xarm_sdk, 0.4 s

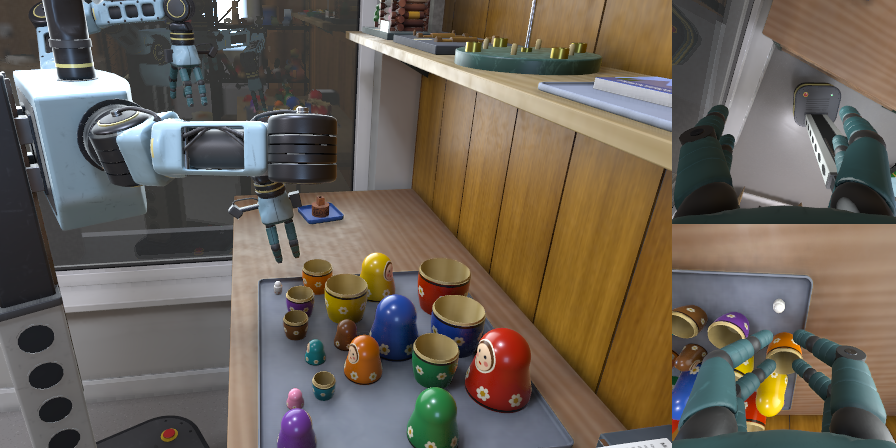R 359 -192 102, 18 -9 -98, 42 91 -1, 20, tips 19 -19 130, 19 17 130, -19 17 130, -19 -17 130. L 363 327 336, 0 0 -100, 0 -100 0, 112, tips 19 66 131, 19 -66 131, -19 -66 131, -19 66 131. Base. Camera -102 -1002 588, 53 74 -41, 82 -58 2
right.set_servo_cartesian([359.2, -191.6, 102.2, -179.7, 11.6, 155.5])
right.set_gripper_position(150)
right.move_thumb(18.6, -18.9, 130.3)
right.move_index(18.6, 17.0, 129.8)
right.move_middle(-18.6, 17.0, 129.8)
right.move_ring(-18.6, -17.0, 129.8)
left.set_servo_cartesian([363.1, 326.8, 336.4, 179.9, 0.1, 0.0])
left.set_gripper_position(850)
left.move_thumb(18.6, 66.1, 131.1)
left.move_index(18.6, -66.1, 131.0)
left.move_middle(-18.6, -66.2, 131.0)
left.move_ring(-18.6, 66.1, 131.0)
base.move(0.0, 0.0, 0.0)

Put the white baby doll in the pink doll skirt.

right.set_servo_cartesian([350.5, -198.2, 66.1, -179.8, 14.2, 156.5])
right.set_gripper_position(197)
right.move_thumb(18.6, -20.8, 131.1)
right.move_index(18.6, 21.1, 130.8)
right.move_middle(-18.6, 21.1, 130.8)
right.move_ring(-18.6, -21.1, 130.8)
left.set_servo_cartesian([363.0, 327.0, 336.3, 180.0, 0.2, 0.0])
base.move(-0.1, -0.1, 0.0)
